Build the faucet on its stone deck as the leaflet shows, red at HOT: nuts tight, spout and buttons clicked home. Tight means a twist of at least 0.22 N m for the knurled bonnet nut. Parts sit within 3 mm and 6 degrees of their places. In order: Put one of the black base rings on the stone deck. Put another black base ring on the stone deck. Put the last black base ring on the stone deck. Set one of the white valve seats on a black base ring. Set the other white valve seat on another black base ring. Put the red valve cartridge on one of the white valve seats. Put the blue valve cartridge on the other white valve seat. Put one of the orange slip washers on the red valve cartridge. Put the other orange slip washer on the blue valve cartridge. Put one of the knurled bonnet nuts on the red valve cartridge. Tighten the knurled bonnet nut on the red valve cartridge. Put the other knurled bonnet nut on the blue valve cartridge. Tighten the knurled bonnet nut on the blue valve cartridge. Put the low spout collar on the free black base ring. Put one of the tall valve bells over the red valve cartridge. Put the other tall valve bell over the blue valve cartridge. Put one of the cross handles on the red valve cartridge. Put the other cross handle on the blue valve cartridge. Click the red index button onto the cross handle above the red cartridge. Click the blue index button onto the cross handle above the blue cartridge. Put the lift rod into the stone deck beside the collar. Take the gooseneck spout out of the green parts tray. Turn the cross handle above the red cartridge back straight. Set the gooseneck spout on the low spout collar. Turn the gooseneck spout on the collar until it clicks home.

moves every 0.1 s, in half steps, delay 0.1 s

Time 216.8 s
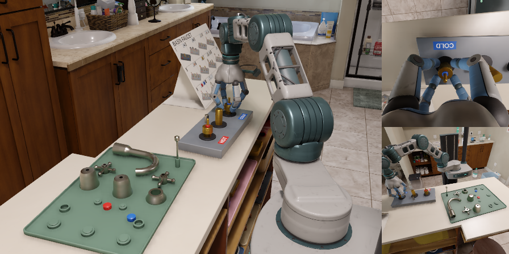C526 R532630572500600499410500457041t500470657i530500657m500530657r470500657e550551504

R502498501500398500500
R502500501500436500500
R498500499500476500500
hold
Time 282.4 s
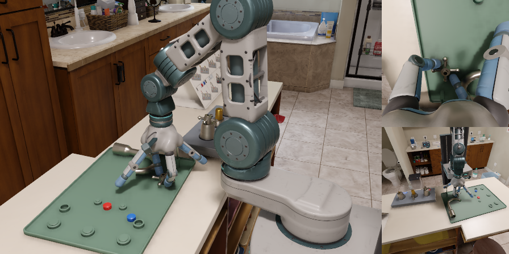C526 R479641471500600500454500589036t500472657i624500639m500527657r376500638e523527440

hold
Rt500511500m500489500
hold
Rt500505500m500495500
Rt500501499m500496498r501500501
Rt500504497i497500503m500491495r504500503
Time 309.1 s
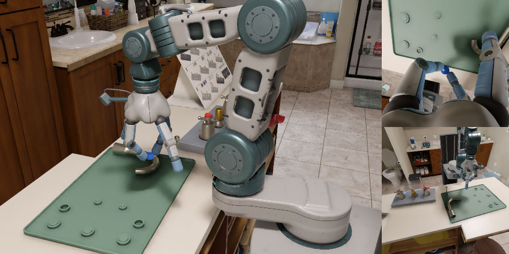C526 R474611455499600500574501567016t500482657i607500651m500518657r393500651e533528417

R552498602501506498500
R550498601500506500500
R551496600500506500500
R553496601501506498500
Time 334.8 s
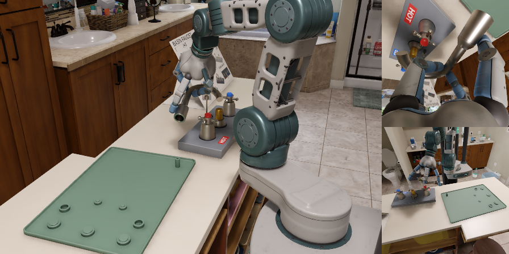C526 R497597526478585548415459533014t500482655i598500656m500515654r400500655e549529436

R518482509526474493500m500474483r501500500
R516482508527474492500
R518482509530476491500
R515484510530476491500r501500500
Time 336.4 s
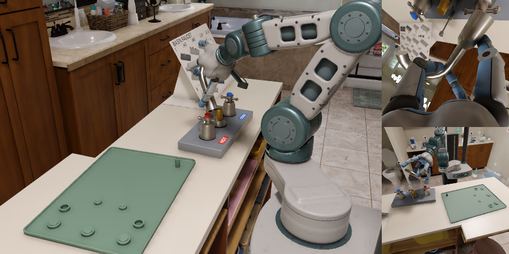C526 R507587534463552577407479470014t500482655i598500656m500515654r402500655e581533437

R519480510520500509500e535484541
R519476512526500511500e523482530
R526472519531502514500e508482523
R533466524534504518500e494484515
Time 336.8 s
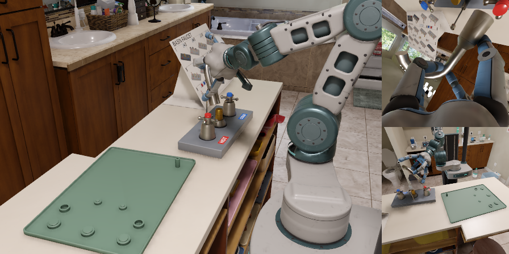C526 R511582538461535585408478467001t500488652i598500656m500508651r402500655e588530447

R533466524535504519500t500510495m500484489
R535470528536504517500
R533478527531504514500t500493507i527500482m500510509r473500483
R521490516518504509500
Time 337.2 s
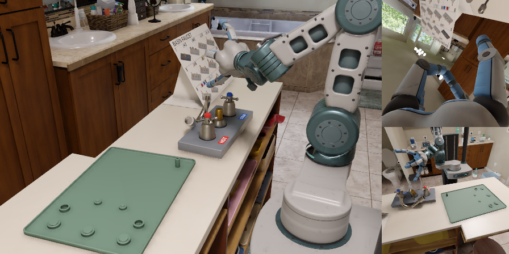C526 R519574544461507592410475464000t500491652i598500656m500504650r402500655e585527449

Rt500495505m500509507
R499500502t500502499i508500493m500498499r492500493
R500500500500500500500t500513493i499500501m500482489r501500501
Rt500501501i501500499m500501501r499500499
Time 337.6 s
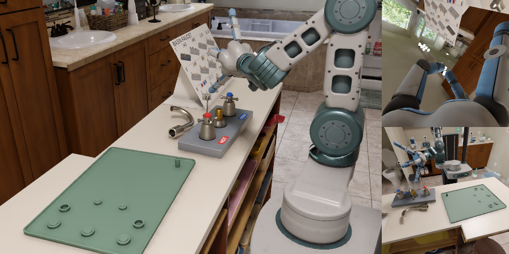C526 R521573545462502592411474464005t500487656i623500639m500511656r377500639e580527451

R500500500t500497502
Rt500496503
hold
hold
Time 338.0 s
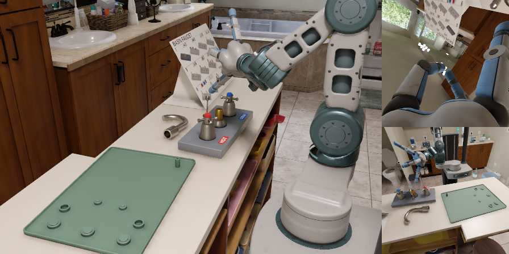C526 R521573545462502592411474464007t500487657i624500639m500512657r376500639e580527451

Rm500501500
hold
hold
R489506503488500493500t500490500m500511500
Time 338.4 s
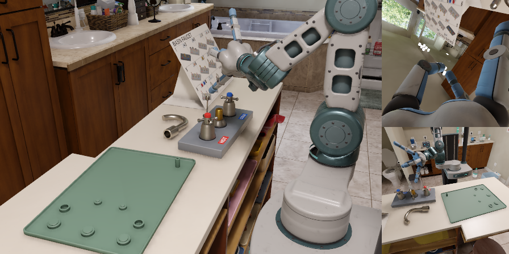C526 R521573545462502592411474464008t500486658i624500638m500513657r376500638e580527451

R478514504474500489500t500486500m500514500
R471514503467498485500
R469516504464496483500
R466516505464496483500
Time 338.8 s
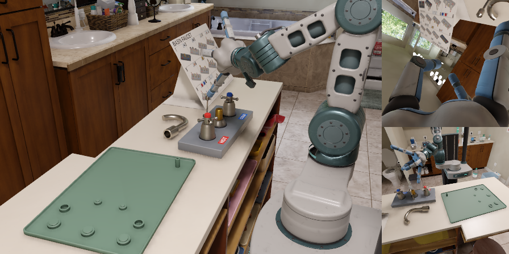C526 R516577546463522590408476468033t500473658i624500638m500525657r376500638e585527449

R466516505464496483500
R468516505464496483500
R470516505464496483500
R470516505464496483500
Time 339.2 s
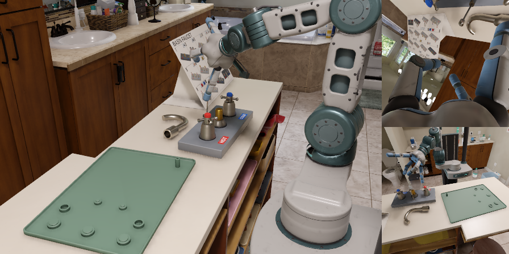C526 R509581547465549580406480471036t500472658i624500638m500527657r376500638e583527450

R468518505464498483500
R467520507464498483500
R468520508464498483500
R468518508465498484500
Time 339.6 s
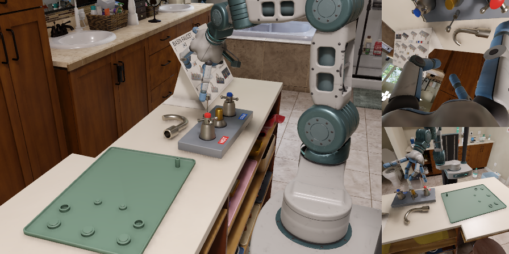C526 R502585547471572563405485474036t500472658i624500638m500527657r376500638e573527456

R468518508465498484500
R467520507464498483500e431524561
R467520507464498483500
R468520508465498484500
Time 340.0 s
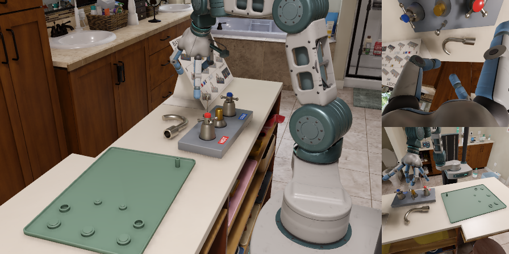C526 R496590548481589541403491476036t500472658i624500638m500527657r376500638e559530468

R466520509465496484500
R466520509465496484500
R469520511466498482500
R473516508473500486500
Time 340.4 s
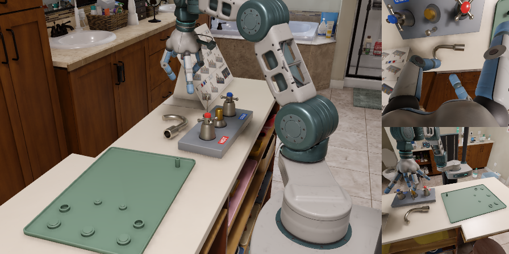C526 R490594550492598516403496475036t500472658i624500638m500527657r376500638e541538482

R472514501480498491500
R483512498485498494500
R496508498490500493500e470506505
R500504500e487500500
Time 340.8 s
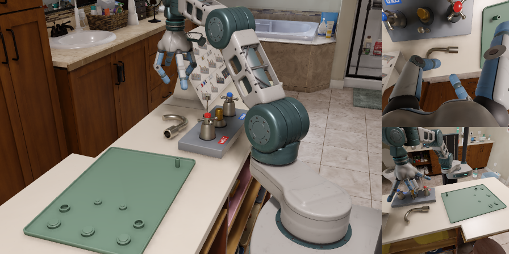C526 R485597550498600501403499474036t500472658i624500638m500527657r376500638e522544488

hold
hold
hold
hold
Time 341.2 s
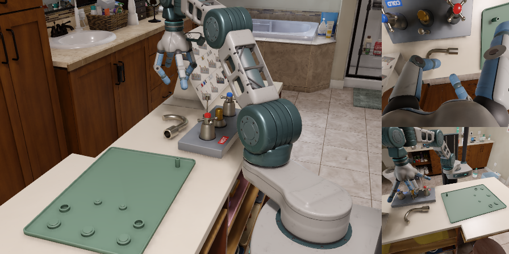C526 R485597550500600500403500475036t500472658i624500638m500527657r376500638e521544488

hold
hold
hold
hold
R513506489500492500500
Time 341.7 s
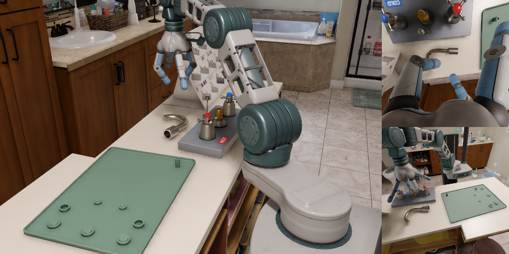C526 R485597550500600500403500475036t500472658i624500638m500527657r376500638e521544488

R527510476500480500500
R538512466500470500500
R542516459500464500500
R539516460500462500500
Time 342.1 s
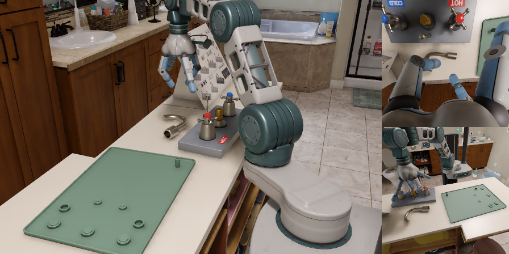C526 R490599546500600500407500462036t500472658i624500638m500527657r376500638e526539483

R540514462500462500500
R538514463498462499500
R537514465498462499500
R538516463500460500500
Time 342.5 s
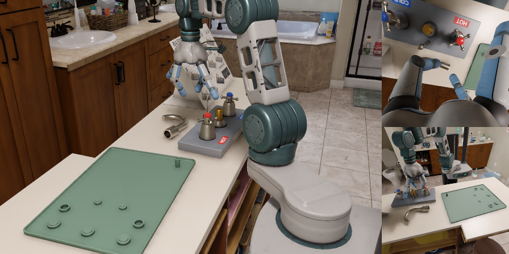C526 R499603538500600500422500437036t500472658i624500638m500527657r376500638e534532474

R540516462500460500500
R541520461498462499500
R539524464498466499500
R529526475500478500500
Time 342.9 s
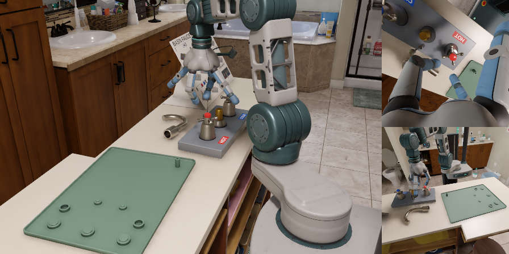C526 R507607530500600500444500417036t500472658i624500638m500527657r376500638e541529467

R516524483500488500500
R506516494
hold
hold
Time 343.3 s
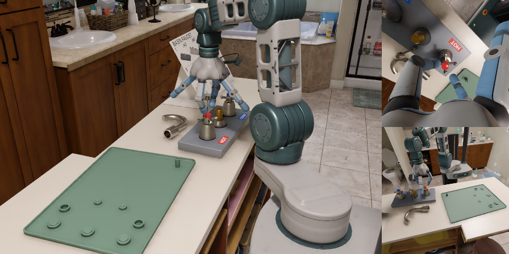C526 R511611526500600500454500411036t500472658i624500638m500527657r376500638e545528464

hold
hold
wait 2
R500512500
R499524497500498500500
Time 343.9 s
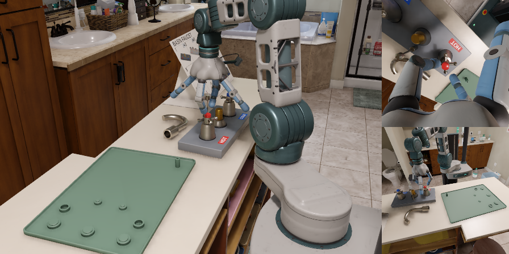C526 R511612526500600500453500411036t500472658i624500638m500527657r376500638e545528464

R499532497
R500534500500498500500
R500530500
R500520500
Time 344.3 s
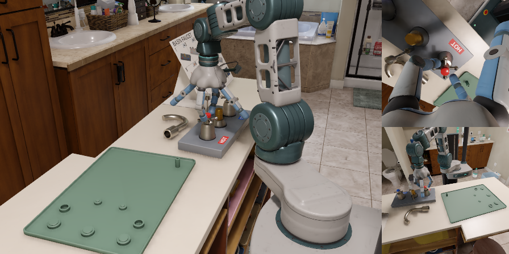C526 R511619526500600500455500411036t500472658i624500638m500527657r376500638e544529466

R500510500
R500504500
hold
hold
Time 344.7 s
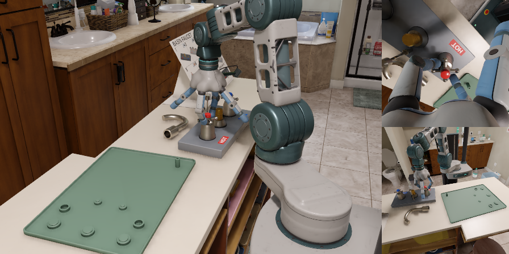C526 R511621526500600500455500411036t500472658i624500638m500527657r376500638e543529467

Rt500507500m500494500
Rt500502499m500498499
Rt500505498i499500501m500492497r501500501
Rt500505500i500500499m500495500r500500499
Rt500504501m500497501
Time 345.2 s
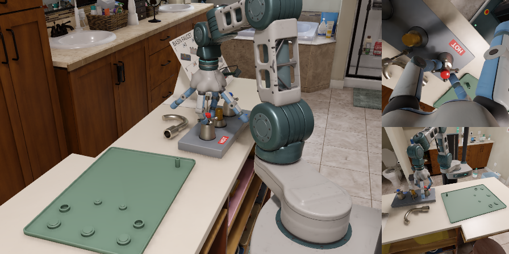C526 R511621526500600500455500411026t500477657i624500639m500522656r376500639e543529467

Rt500503501i501500499m500498502r499500499
Rt500501499m500499499
Rt500504497i499500501m500493496r501500501
Rt500508496i493500506m500487493r507500506
